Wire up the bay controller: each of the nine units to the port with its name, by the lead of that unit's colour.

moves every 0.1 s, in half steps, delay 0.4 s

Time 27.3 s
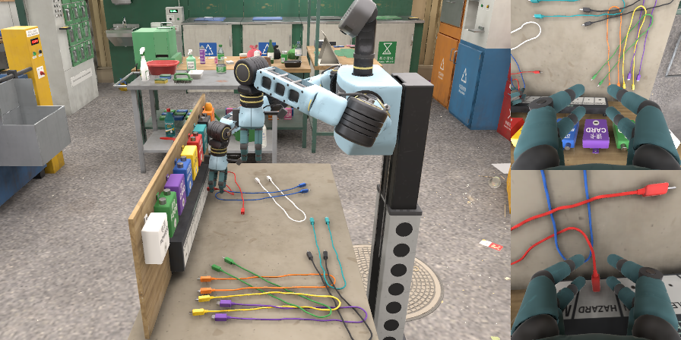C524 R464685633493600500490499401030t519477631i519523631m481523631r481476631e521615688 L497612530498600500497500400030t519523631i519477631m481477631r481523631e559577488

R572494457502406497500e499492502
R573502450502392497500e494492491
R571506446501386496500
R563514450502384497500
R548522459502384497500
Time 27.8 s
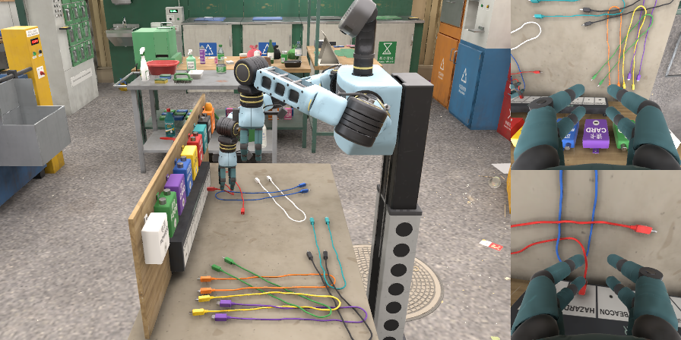C524 R476681628494600498530500405030t519477631i519523631m481523631r481476631e521613692 L497612530498600500497500400030t519523631i519477631m481477631r481523631e559577488

R532530471504392498500
R515536484504404498500
R503532492501426498500
R498524499500452500500
R499514502500474500500
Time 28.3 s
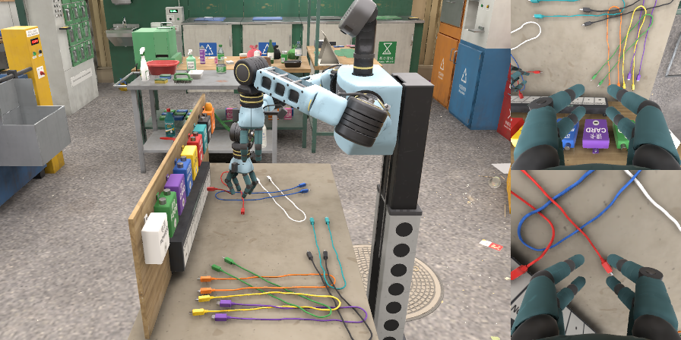C524 R488685617498600497592500460030t519477631i519523631m481523631r481476631e520613687 L497612530498600500497500400030t519523631i519477631m481477631r481523631e559577488

hold
hold
hold
hold
R503516502499496502500t500505500i500495500m500495500r500505500
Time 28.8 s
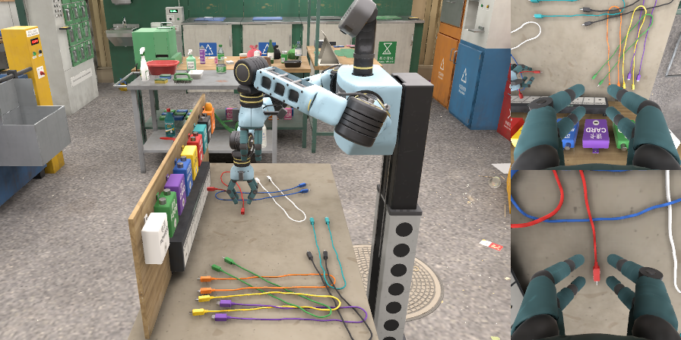C524 R488690616500600498600500496030t519477631i519523631m481523631r481476631e520615684 L497612530498600500497500400030t519523631i519477631m481477631r481523631e559577488

R504532501499494502500
R504540501500494500500t500505500i500495500m500495500r500505500
R502534501500496500500t500505500i500495500m500495500r500505500
R502522501t500505500i500495500m500495500r500505500
R502510501t500505500i500495500m500495500r500505500
Rt500505500i500495500m500495500r500505500
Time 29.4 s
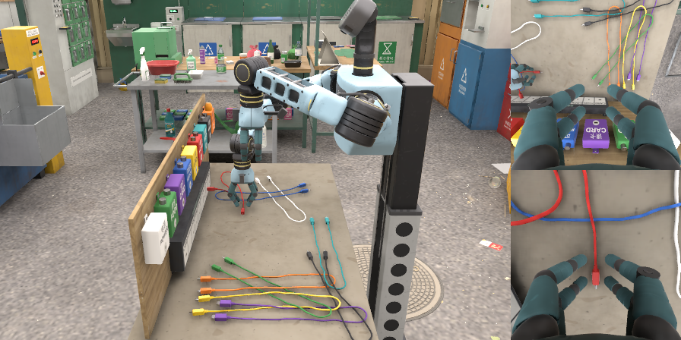C524 R488694616500600498600500498021t519482631i519519631m481519631r481481631e520617684 L497612530498600500497500400030t519523631i519477631m481477631r481523631e559577488

R503500502t500505500i500495500m500495500r500505500
Rt500505500i500495500m500499500r500501500
Rt500505500i500495500
Rt500505500i500495500r500500499
Rt500505500i500495500
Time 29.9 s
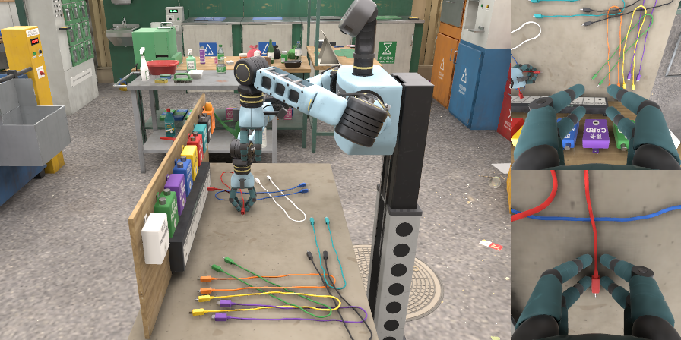C524 R488697616500600498600500499005t519490631i519511631m481513632r481486632e520618683 L497612530498600500497500400030t519523631i519477631m481477631r481523631e559577488

Rt500505500i500495500
Rt500506499i500494499
Rt500503499i500492499
Rt500511494i500485492m500486494r500513495
Rt500526484i500464475m500465478r500534480
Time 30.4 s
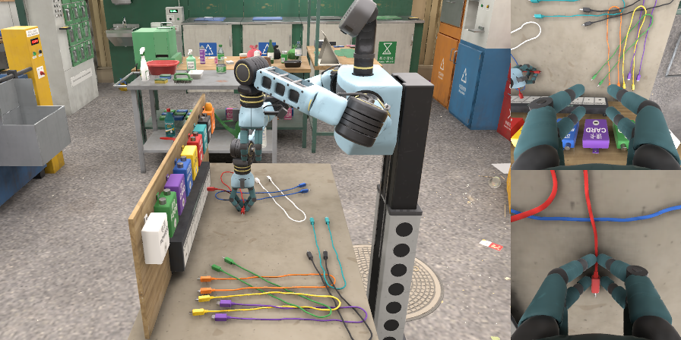C524 R488697616500600498600500499000t519494632i519509632m481513632r481486631e520618683 L497612530498600500497500400030t519523631i519477631m481477631r481523631e559577488

Rt500537470i500452452m500453457r500546459
R502496501t500539467i500451446m500451451r500548453
R502488501t500536468m500452451
R502474501t500534470
R502462501
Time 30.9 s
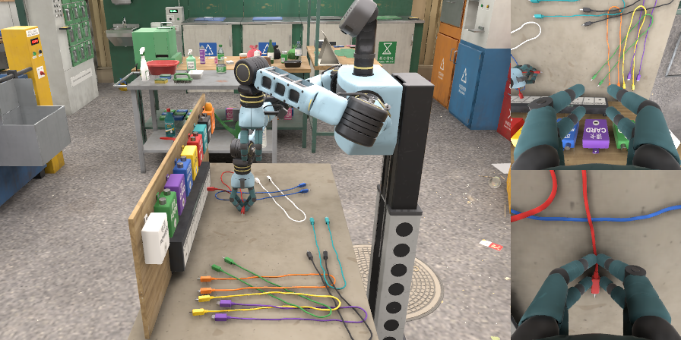C524 R488697616500600498600500499000t519497631i519506632m481511631r481489630e520618683 L497612530498600500497500400030t519523631i519477631m481477631r481523631e559577488

R503458502
R503460502
R502470501
R502480501
hold
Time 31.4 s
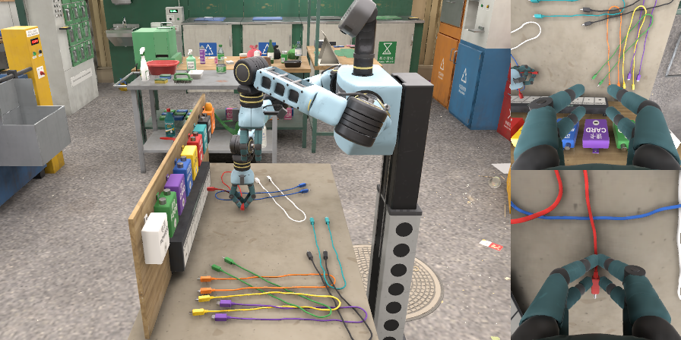C524 R488692616500600498600500499000t519498629i519507632m481510631r481489630e520615684 L497612530498600500497500400030t519523631i519477631m481477631r481523631e559577488

hold
hold
hold
R503494510500504500500 L501506498
R503488522500508500500 L495518494
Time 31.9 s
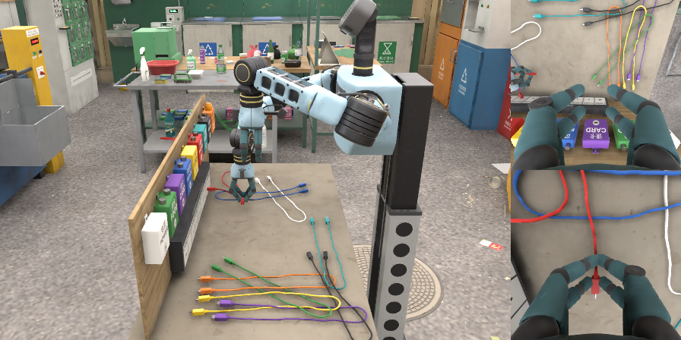C524 R488688616500600498600500499000t519498629i519507632m481510631r481489630e519614685 L497612530498600500497500400030t519523631i519477631m481477631r481523631e559577488

R504472548500516500500 L486544482499496502500
R506456572500524500500 L474570471499494502500
R509438602500534500500 L464600461499490502500
R510426623500542500500e542454607 L457620450500488500500
R509418634500546500500 L452634444499488502500
R511416638501548498500 L450638440499488502500e483536500
